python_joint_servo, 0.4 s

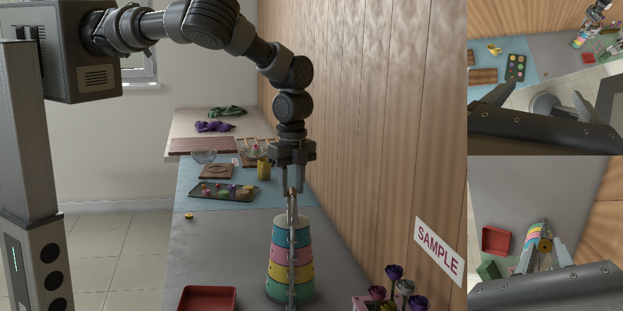R joints 51 103 -84 93 -57 6 -165, 217 -715 239, 0 0 -100, 92 -38 0, 35. L joints 131 22 -101 144 -35 -3 -33, 323 -10 532, 10 -61 -78, -96 -27 8, 110. Torso joints 927. Base. Camera -706 -1345 659, 72 64 -28, 66 -75 -2
right.servo_j([0.887, 1.793, -1.474, 1.624, -0.986, 0.108, -2.879])
right.gripper.move(0.035)
left.servo_j([2.282, 0.388, -1.766, 2.508, -0.608, -0.049, -0.572])
left.gripper.move(0.110)
torso.move(0.927)
base.move(0.000, 0.000, 0.000)

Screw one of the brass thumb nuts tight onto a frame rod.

right.servo_j([0.886, 1.793, -1.476, 1.622, -0.984, 0.110, -2.880])
right.gripper.move(0.000)
